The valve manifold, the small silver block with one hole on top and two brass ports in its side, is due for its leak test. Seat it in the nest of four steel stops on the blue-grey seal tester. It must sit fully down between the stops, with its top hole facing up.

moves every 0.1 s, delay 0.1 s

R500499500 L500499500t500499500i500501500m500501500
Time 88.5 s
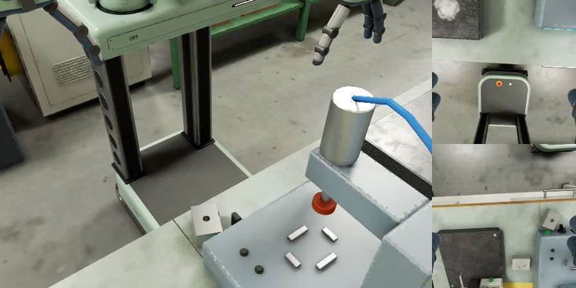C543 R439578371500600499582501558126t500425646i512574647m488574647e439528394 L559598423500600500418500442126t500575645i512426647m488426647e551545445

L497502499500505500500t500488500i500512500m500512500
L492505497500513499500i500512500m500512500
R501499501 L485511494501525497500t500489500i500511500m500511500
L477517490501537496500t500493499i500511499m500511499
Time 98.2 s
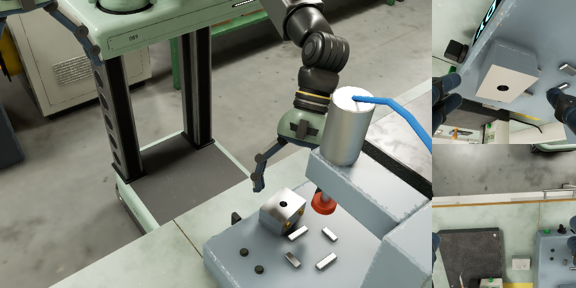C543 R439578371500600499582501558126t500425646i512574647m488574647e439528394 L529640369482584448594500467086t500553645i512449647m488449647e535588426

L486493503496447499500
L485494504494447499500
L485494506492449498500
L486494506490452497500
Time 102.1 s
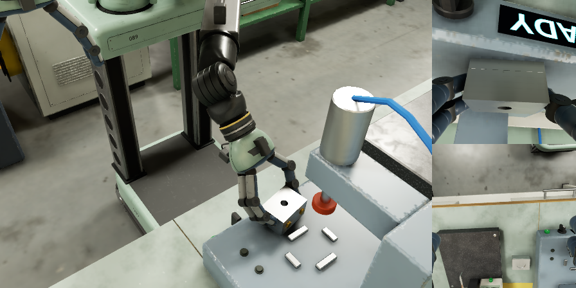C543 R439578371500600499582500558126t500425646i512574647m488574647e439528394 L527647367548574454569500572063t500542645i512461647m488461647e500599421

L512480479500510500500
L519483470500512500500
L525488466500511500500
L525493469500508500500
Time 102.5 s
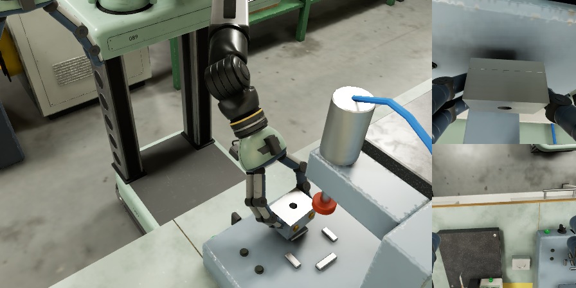C543 R439578371500600499582500558126t500425646i512574647m488574647e439528394 L530642360543575449576500565063t500542645i512461647m488461647e504594418

L521496474500506500500
L515498482
L509499490499502500500
hold
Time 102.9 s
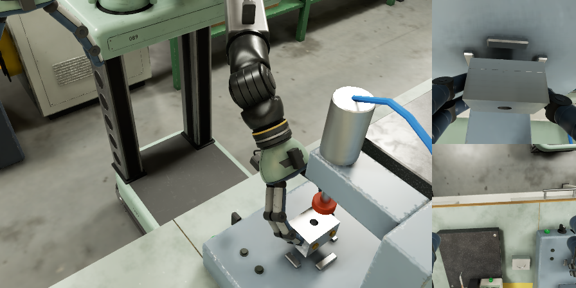C543 R439578371500600499582500558126t500425646i512574647m488574647e439528394 L537641352540575447580499560063t500542645i512461647m488461647e512593410

hold
L500498501
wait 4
L499497502
hold
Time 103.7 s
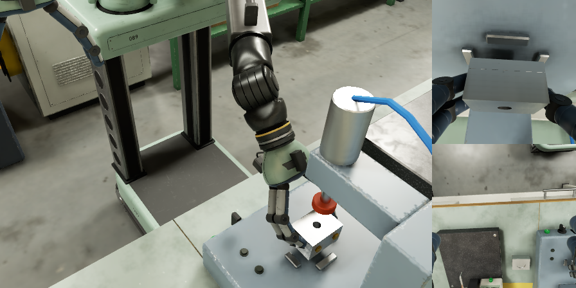C543 R439578371500600499582500558126t500425646i512574647m488574647e439528394 L538641352540574446581500559063t500542645i512461647m488461647e513594410

hold
L500498501
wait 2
L501499501
L501501500500501500500
L502503499
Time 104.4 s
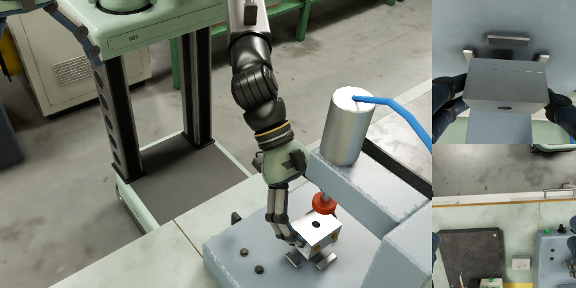C543 R439578371500600499582500558126t500425646i512574647m488574647e439528394 L537641352540574446581500559063t500542645i512461647m488461647e513594410

L502505498
L502505498499501499500
L501506499
L501506500
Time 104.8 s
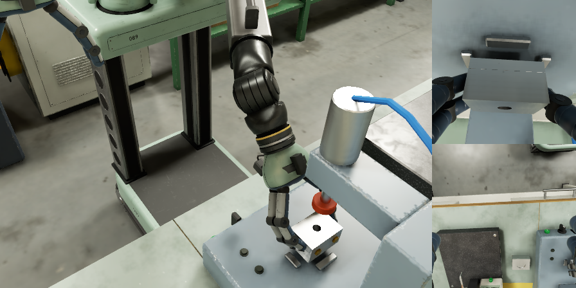C543 R439578371500600499582500558126t500425646i512574647m488574647e439528394 L538643351539574446581500558063t500542645i512461647m488461647e513595409

L500506501
L500505501
L500505501
L500505501
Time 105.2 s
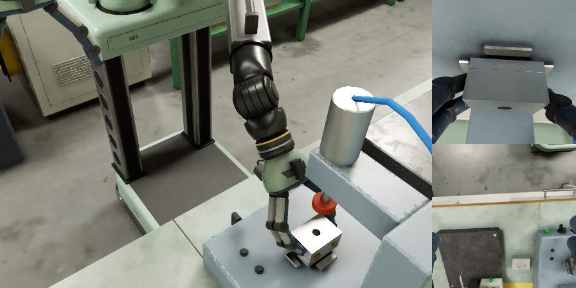C543 R439578371500600499582500558126t500425646i512574647m488574647e439528394 L538646351539574445581500558063t500542645i512461647m488461647e513598409

L500505501
hold
hold
Lt500468492i500527494m500527494
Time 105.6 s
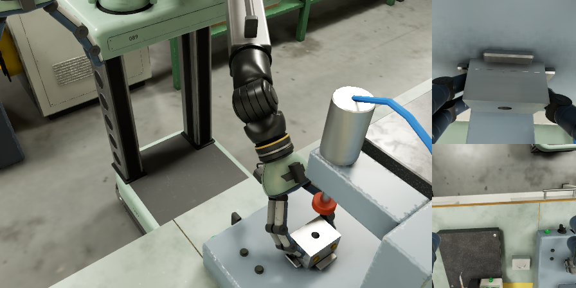C543 R439578371500600499582501558126t500425646i512574647m488574647e439528394 L538647351539574445581500558063t500542645i512461647m488461647e513599409

L501501501t500485498i500513498m500513498
Lt500501500i500499500m500499500
Lt500502500i500497500m500497500
L501501501500500499500t500504500i500496500m500496500
L501501501499500499500t500512500i500486500m500487500
Lt500520500i500476499m500479500
L500499502t500514500i500475498m500484500
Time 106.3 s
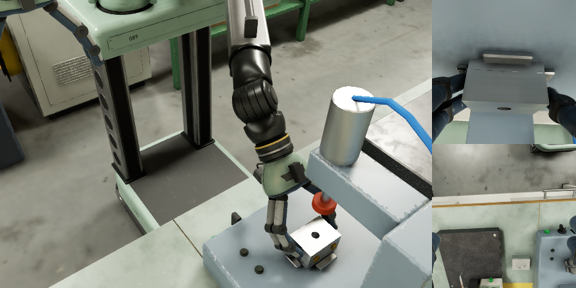C543 R439578371500600499582500558126t500425646i512574647m488574647e439528394 L538648351540573445581500558074t500548645i512457647m488456647e513600410

L497494506501500501500i500485499
L492487512503500502500i500499500
L487478520504500503500i500505501
L483469527505500504500
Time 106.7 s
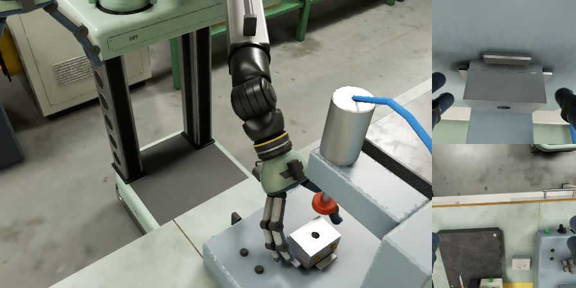C543 R439578371500600499582500558126t500425646i512574647m488574647e439528394 L537647352539574445581500558107t500561645i512434646m488440647e513599411

L479463533507500504500
L478461535508500505500
L480465531508500505500
L484471525506500504500t500499500
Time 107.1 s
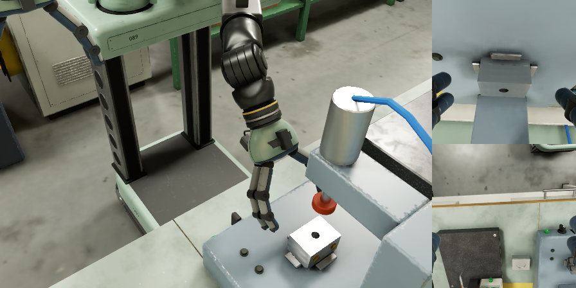C543 R439578371500600499582500558126t500425646i512574647m488574647e439528394 L530636362536579450582500558105t500562645i512439647m488440647e509587417

L490482516
hold
hold
L500498501
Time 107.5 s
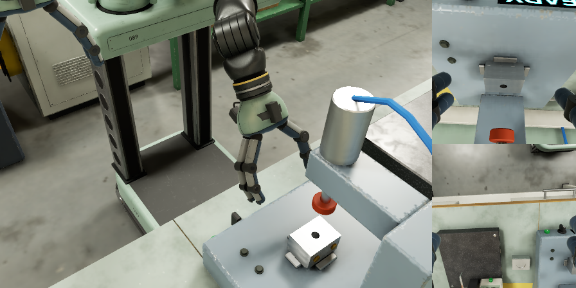C543 R439578371500600499582500558126t500425646i512574647m488574647e439528394 L526629368533582454582500558104t500561645i512439647m488440647e506580421

hold
hold
hold
hold
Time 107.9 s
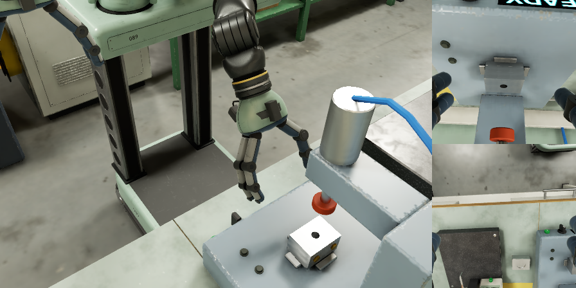C543 R439578371500600499582500558126t500425646i512574647m488574647e439528394 L525629368533582454582500558104t500561645i512439647m488440647e506579421

hold
hold
hold
hold
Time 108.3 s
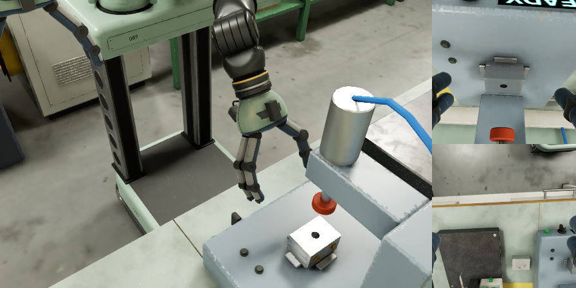C543 R439578371500600499582500558126t500425646i512574647m488574647e439528394 L525629368533582454582500558104t500561645i512439647m488440647e506579421

hold
hold
hold
hold
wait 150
done
